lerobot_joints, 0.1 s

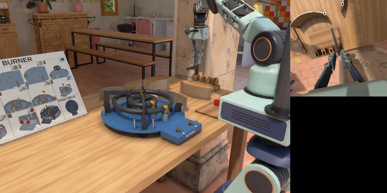R joints 18 61 -31 46 26 77 43, 615 -337 157, 0 -3 -100, 99 12 0, 22. Torso joints 379. Base. Camera -341 820 462, 73 -59 -34, -63 -78 0
{"j1.pos": 17.8, "j2.pos": 61.1, "j3.pos": -30.8, "j4.pos": 46.3, "j5.pos": 26.1, "j6.pos": 76.8, "j7.pos": 43.2, "grip.pos": 16, "t1.pos": 378.5, "forward.pos": 0.0, "left.pos": 0.0, "turn_left.pos": 0.0}

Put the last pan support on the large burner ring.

{"j1.pos": 17.7, "j2.pos": 61.6, "j3.pos": -30.6, "j4.pos": 47.1, "j5.pos": 26.2, "j6.pos": 75.5, "j7.pos": 43.0, "grip.pos": 16, "t1.pos": 378.4, "forward.pos": 0.1, "left.pos": -0.1, "turn_left.pos": 0.0}
